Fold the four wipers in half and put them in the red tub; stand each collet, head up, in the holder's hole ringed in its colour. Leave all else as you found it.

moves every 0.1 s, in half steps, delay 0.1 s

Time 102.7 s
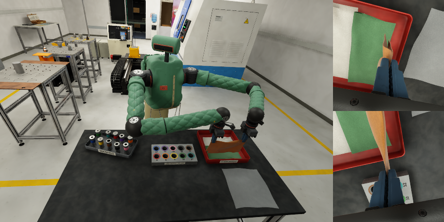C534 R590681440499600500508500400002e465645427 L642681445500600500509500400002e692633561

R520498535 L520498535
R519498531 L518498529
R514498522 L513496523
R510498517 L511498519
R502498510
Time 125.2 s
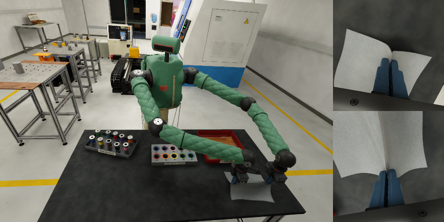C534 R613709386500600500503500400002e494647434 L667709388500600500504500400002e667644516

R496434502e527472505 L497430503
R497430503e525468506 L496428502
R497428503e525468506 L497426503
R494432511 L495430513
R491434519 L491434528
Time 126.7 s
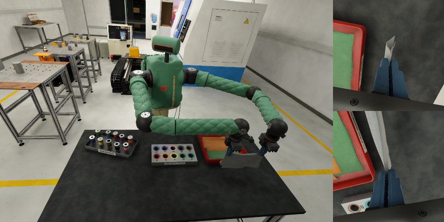C534 R603681417500600500505500400002e476636428 L655681420500600500505500400002e685634543

R475496556 L475496560
R477498550502498499500 L476498553501498502500
R481498544502498499500e491510500 L481498544501498502500
R482498537e496506500 L483498539
R485496529500498500500e500502500 L486496531500498500500
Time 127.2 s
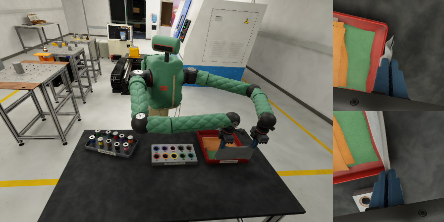C534 R598680428500600500507500400002e471637427 L650681432500600500508500400002e689635553

R487498524e503510501 L489496525
L493494514
R496498506
hold
hold
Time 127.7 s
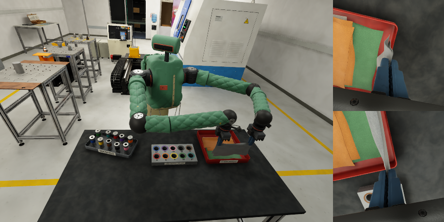C534 R596681432500600500507500400002e470638427 L649681436500600500508500400002e690635555

L496496502
hold
hold
hold
hold
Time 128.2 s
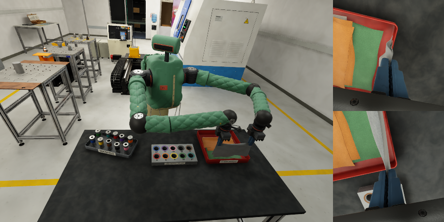C534 R596681432500600500507500400002e470638427 L649681436500600500508500400002e690635555

hold
hold
hold
hold
hold
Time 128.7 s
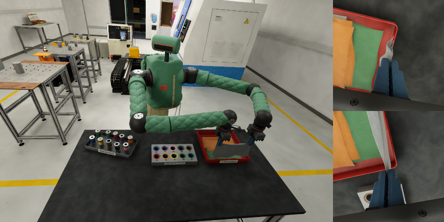C534 R596681432500600500507500400002e470638427 L649681436500600500508500400002e690635555

hold
hold
hold
hold
hold
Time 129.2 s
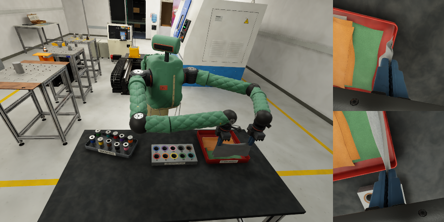C534 R596681432500600500507500400002e470638427 L649681436500600500508500400002e690635555

R496504502 L496504502
R496514502 L496512502
R497524503498498501500 L496524502
R499530503 L497530503497500499500
R498536505496500500500 L499536507496500500500
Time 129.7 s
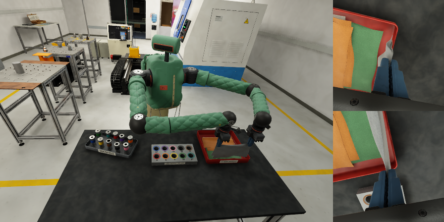C534 R596685432500600499508500400002e470640427 L648685436500600500508500400002e690637556

R497540508493500499500 L498538510494500501500
R496536511491498500500 L497536512491500500500
R496530515490498498500 L496532515490500498500
R496524524486500498500e507508501 L496524524487500500500
R494522536484500499500e512504501 L494520536484500499500e514510544
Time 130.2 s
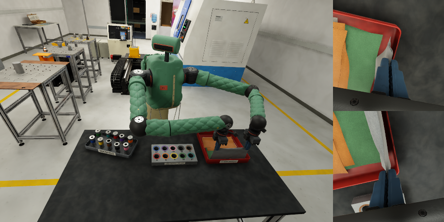C534 R596695434501600493509493401002e469644428 L648695438501600493508493401002e692642563

R496518544482500499500e514504502 L497518546481498498500
R495518546482500499500e517506503 L495516546479500498500
R493522543482500499500e517508503 L493522543482500499500
R495526537484500499500e517510503 L495524537485500500500
R496528535484500499500 L495528533485500500500
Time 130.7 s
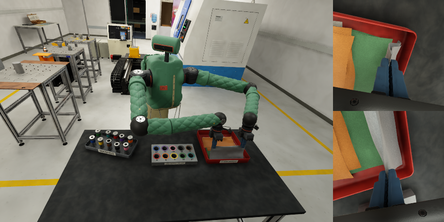C534 R595702446502597475508475403002e471644428 L647702450502597476508475403002e696643579

R495530533485500500500 L495530533485500500500
R494528536487500500500 L494528536484500499500
R494528536486500498500 L494526536484500499500
R494526536486500498500 L494526536487500500500
R496522535487500500500 L496522535487500500500
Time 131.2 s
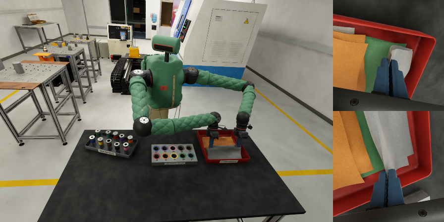C534 R594709454503593464508464407002e475646429 L646709458503593464508463407002e698645593

R495520533487500500500 L495520533488500499500
R495516528488500499500 L495514528488500499500
R496512524491500500500 L496512524491500500500
R496508520493500499500 L496508520491500500500
R497506517494500501500 L497506517
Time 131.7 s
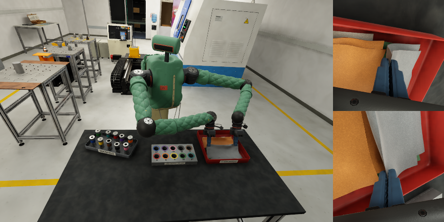C534 R593714461504589455508454411002e480648430 L646714465504589455508455411002e698645603

R495504513496500500500 L497502512496500500500
L497500508497500499500
R497498503
hold
hold
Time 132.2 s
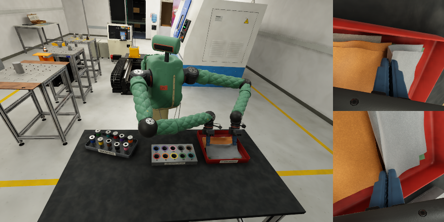C534 R593715463504588452507452412002e481649431 L646716467504588453507452412002e698645605

R498498505500500500520 L500496504500500500520
R497498508 L501494506
hold
R497496503 L497494503
R497490508 L497490508
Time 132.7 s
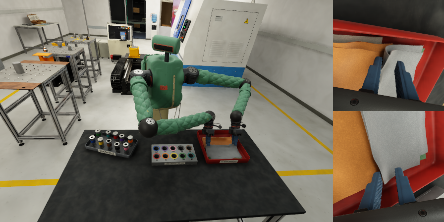C534 R593715464504588452507452412022e481649431 L646715468504588453508452412022e698645606

R496482515 L496482515
R498470519e514488502 L496470520
R498460519500500500503e513478500 L495458518502502499503
R498444514509502500500 L498442514509502500500
R496434511518502501509 L498434510518500501507
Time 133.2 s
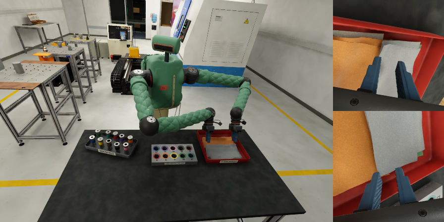C534 R593707468504589454507454411025e482645430 L646707472503589455507455411025e698642610

R495430504522500501500 L495430504522500501500
R496428502525500502507 L495430503525500502508e501486453
R496432500525500502500 L495432498525500502500e500486447
R497432497525500502508 L495430494527500501507e500486438
R495436489527500501500 L495434489529500500500e499488426
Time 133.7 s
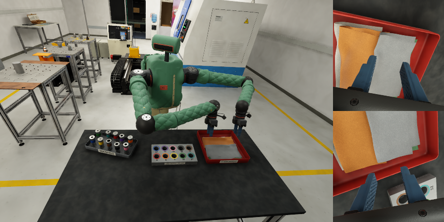C534 R592689468502597475508475404048e477640429 L645689472502597475508475404047e698638600

R493440485527500501505e483504497 L492438486529500502506
R492444482527500501500e486500498 L492442482527500501500e493490422
R493446481524500500503 L492448482522500501503
R492470488518500501500 L492472488518500501500
R496476491512500501500 L496474491513500500500
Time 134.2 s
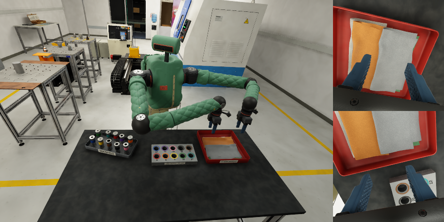C534 R591677463501600497508497400056e472640428 L644677467500600496508496400056e697634583

R497488497507500501500 L497486497
hold
L498496501
hold
hold
hold
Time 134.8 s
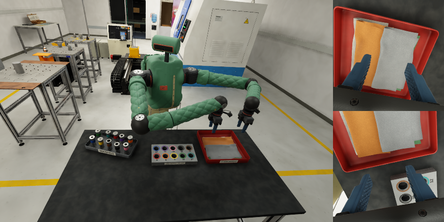C534 R591676463500600500508500400056e471641428 L644675467500600499508499400056e697634581

hold
R498498501 L498498501
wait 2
L496496502
hold
B498501496
B493504483
B487508465
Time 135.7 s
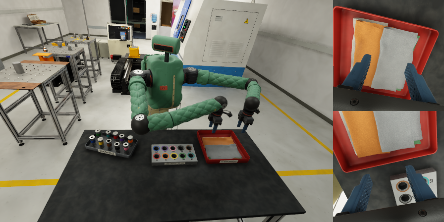C534 R589676462500600500506500400056e468641430 L642676465500600500506500400056e697634578

B481512450
B477514439
B476515436
B477514437
B480512447
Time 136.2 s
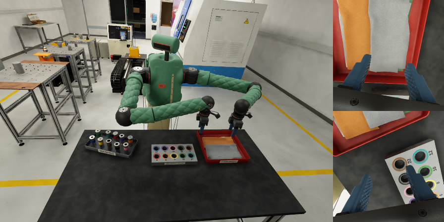C534 R561675460500600500485500401056e437641453 L614675452500600499485499401056e692634550

B485509460
B492505478
hold
hold
hold
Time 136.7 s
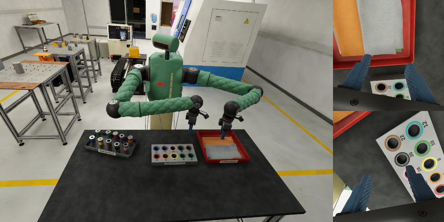C534 R552676459500600500478500403056e428641462 L604676447500600500477500403056e689634540

L495494504
hold
hold
hold
hold
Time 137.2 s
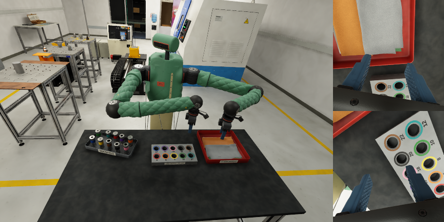C534 R552676460500600500478500403056e428641462 L604675448500600499477499403056e689634541

hold
hold
R486496504
R474496505
R459498508
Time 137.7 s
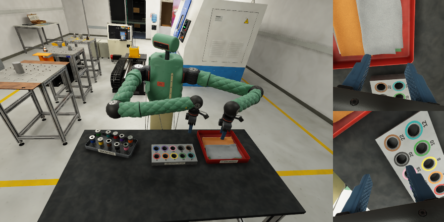C534 R551676460500600500478500403056e425641463 L604676447500600499477499403056e689634540

R452498506
R440498508
R432498509
R419498511500498500500
R409498513
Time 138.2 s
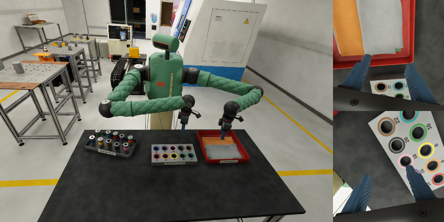C534 R534676461500600500478500402056e410642466 L604676447500600499477499403056e689634541

R398498514500498500500e411504532
R390498515500496500500e399500540
R386500515
R386502515501496502500
R385502513501496502500
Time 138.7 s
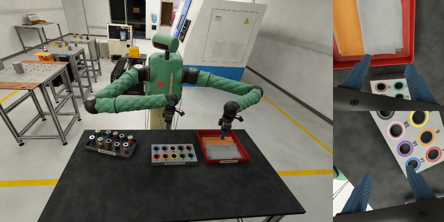C534 R506677464500600499481499402056e382643477 L604675448500600499477499403056e689634541

R388502514502496499500
R388502514502496499500
R386502515501494502500
R386502515501494502500e408494577
R386504515500494500500
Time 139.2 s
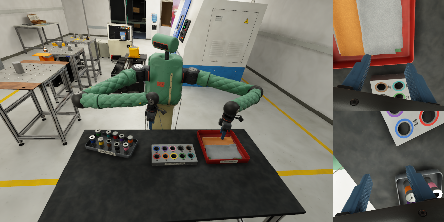C534 R480678466500600500485500401056e356643496 L604675448500600499477499403056e689634541

R388504514500494500500
R387506512500492500500
R385508513501492502500
R388510514501490502500
R389512513500488500500e438492599
